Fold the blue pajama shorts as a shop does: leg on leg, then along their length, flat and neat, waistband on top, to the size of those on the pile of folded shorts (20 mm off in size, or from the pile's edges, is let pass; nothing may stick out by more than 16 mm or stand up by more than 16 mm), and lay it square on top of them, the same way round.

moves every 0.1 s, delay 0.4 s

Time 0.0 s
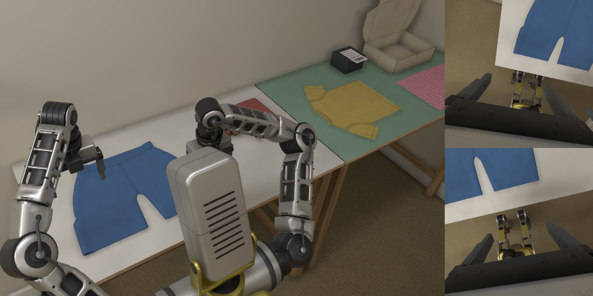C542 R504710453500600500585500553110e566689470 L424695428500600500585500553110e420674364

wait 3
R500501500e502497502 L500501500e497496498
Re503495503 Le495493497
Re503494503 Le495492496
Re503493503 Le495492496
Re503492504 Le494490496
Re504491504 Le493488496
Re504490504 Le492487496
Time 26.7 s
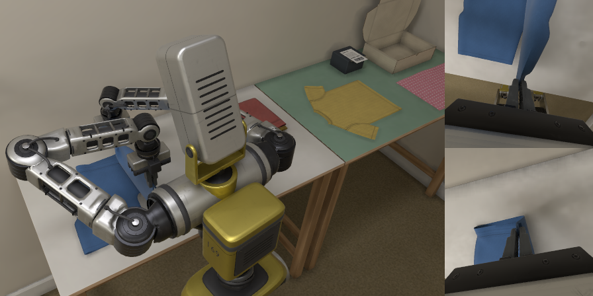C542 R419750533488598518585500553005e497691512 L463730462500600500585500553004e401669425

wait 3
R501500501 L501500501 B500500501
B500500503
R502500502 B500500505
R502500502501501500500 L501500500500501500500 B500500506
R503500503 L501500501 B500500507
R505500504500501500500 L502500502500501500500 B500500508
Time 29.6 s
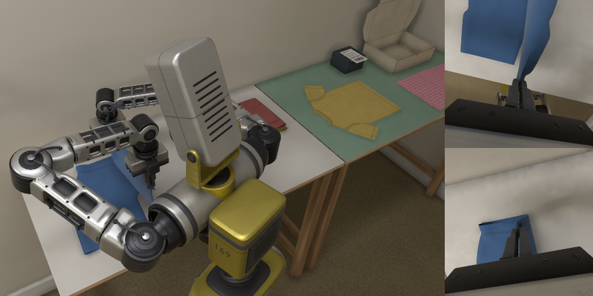C542 R416750530488598518583500556005e494689525 L461730461500600500583500555004e407668414

R511500509500502500500 L505500504500503499500 B500500511
R510500509500503500500 L504500504500503499500 B500500510
R510500508 L504500504500502500500 B500500509
R509500507500502500500 L503500504500502500500 B500500508
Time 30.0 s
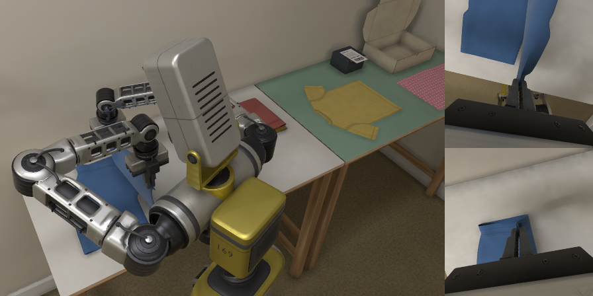C542 R416750530488598518584500555005e494689528 L461730461499600500583501555004e408668412

R507500506500502500500 L503500503500502500500 B500500507
R506500505 L503500502 B500500505
R505500504500501500500 L502499502500501500500 B500500504
R504500504 L502499502
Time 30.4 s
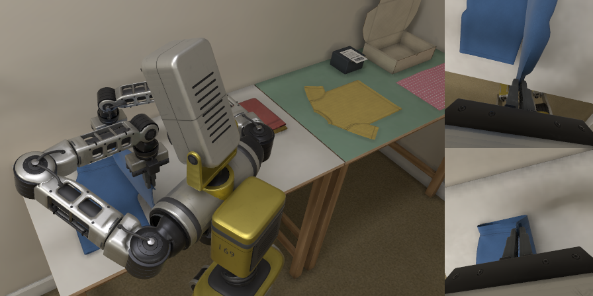C542 R417750531488598518584500555005e495688531 L462730461500600500584500554004e410669412

R503500503500501500500 L502500502500501500500
R503500502
R502500502 L501500501
hold
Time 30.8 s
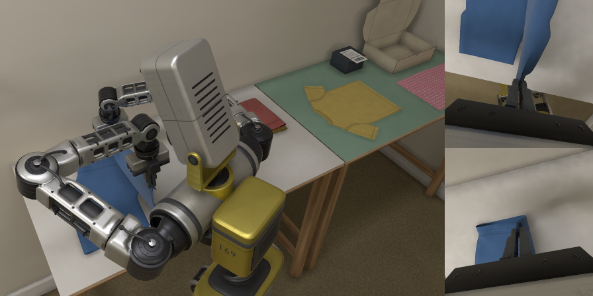C542 R418750532488598518584501554005e495688532 L462730461500600500584500554004e411669411

hold
hold
hold
hold
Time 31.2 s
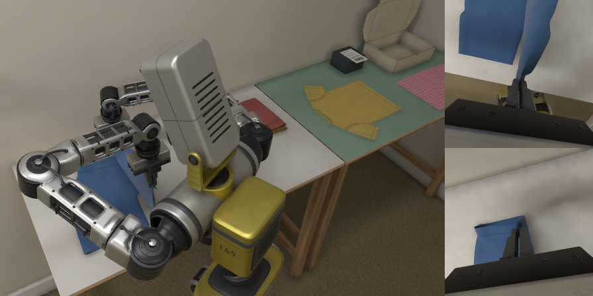C542 R419750533488598518584501553005e496688533 L463730462500600500585500553004e411669412

hold
hold
hold
hold
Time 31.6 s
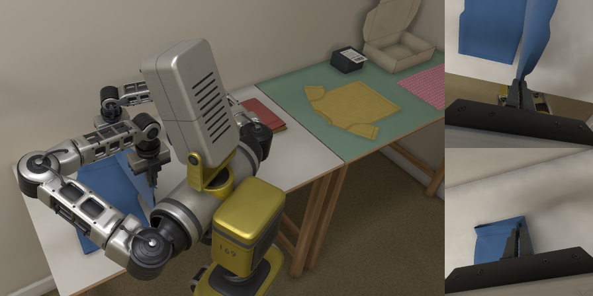C542 R419750533488598518585501553005e496688533 L463730462500600500585500553004e411669412

hold
hold
hold
hold
R500500500
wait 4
R499498500 L497498498
R497496499501501500500 L493497496500501500500
R495497497 L490498494501501499500
R493500496501500500500 L487500492501500498500
R491501495501500499500 L484501490501500498500
R491501495502500499500 L482502489502500497500
R490502494503500499500 L481504488503500495500
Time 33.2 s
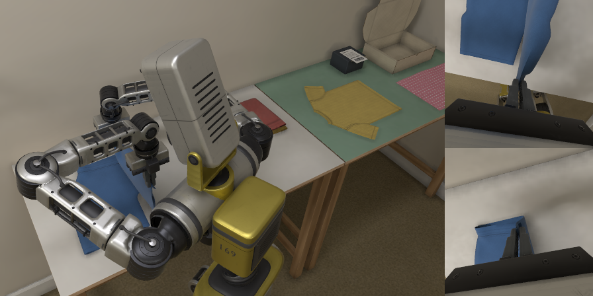C542 R419749533488598518585500553005e496688532 L462729462500600500585500553004e410669410

R489503494503500499500 L479506487503500494500
R488504493503500499500 L477508486504500493500
R488505493504500498500 L476510486505500491500
R488506493505499498500 L476512486506500489500
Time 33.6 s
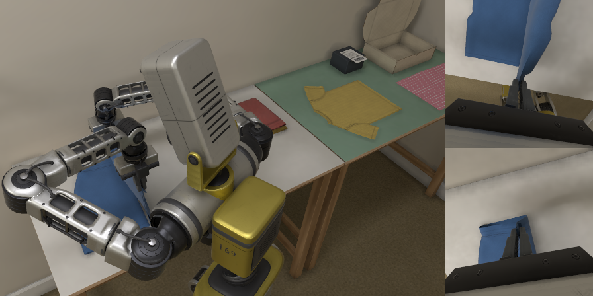C542 R415749530489598519585499553005e492688529 L456729458503600502585497553004e405671401

R488507493506499498500 L476514485506500489500
R488508494506500497500 L477516486507500488500
R489508494506500497500 L478518487508500487500
R490510494506499497500 L479520487507500488500
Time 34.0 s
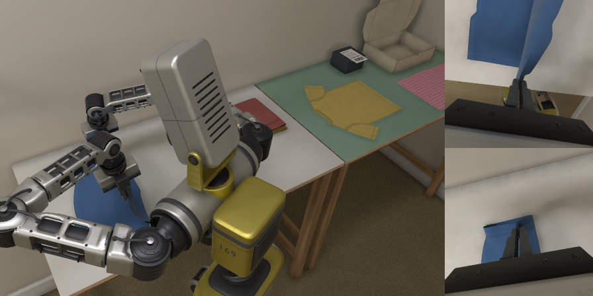C542 R410751527492597525585494552005e485689524 L445733451515598509584483552004e400679384

R490511495505499498500 L481521488507500488500e507515468
R491511496505499498500 L483522490506500489500
R493511497505499498500 L484522491506500490500
R494511497505500498500 L487523491505500491500
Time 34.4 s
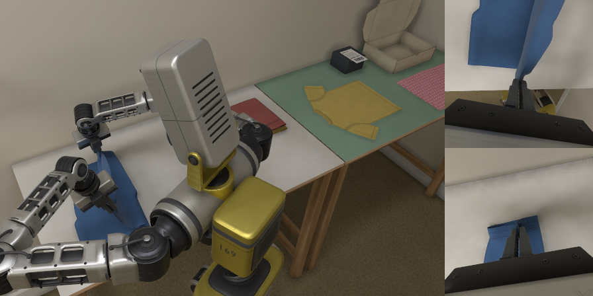C542 R405754524495594533584486552005e478691516 L435740445533592520579462549004e400691364

R495512497504500498500 L489524492504500493500
R495511498 L492523495503500495500
R497511499502499499500 L494521496501500496500
R498510500 L496520497
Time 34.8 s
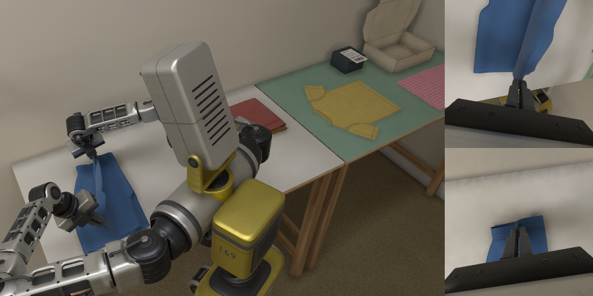C542 R401759522498592539583480552005e473695509 L428749441546584528572446544004e403698352

R498509500 L497519497500501499500
R499508500 L498517498500501500500
R499507501 L499514499
R499506501 L500512500
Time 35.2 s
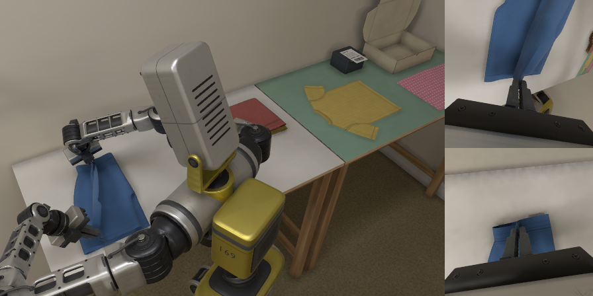C542 R399764520500590543582476551005e469699503 L423760438554577534565436541004e405703349

R500505501 L501509500
R500504501 L501505499
hold
hold
